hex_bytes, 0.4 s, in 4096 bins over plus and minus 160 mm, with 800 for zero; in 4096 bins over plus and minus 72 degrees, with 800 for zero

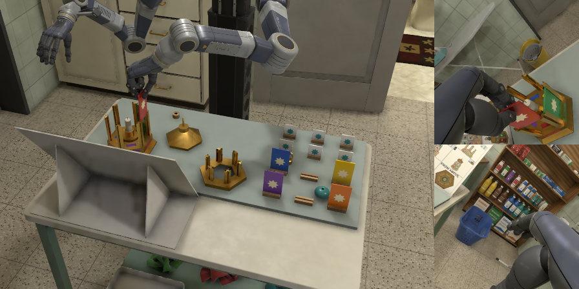R -532 809 1460, -11 90 -41, -23 -43 -87, 96, tips 15 -12 123, 21 106 124, 4 106 125, -13 107 122, -28 104 102. L -211 761 1175, -11 99 -6, 97 9 -23, 0, tips 15 -42 124, 24 -53 126, 6 -54 124, -10 -43 56, -22 -42 51. Base. Camera 1813, 0 63 78, 100 -1 0

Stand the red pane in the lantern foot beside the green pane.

8008008008008008000008008008008008008008008008008008008008008008007C87FD8577F785C7F9FFF800800800800800800800800800800800800800800800800800800
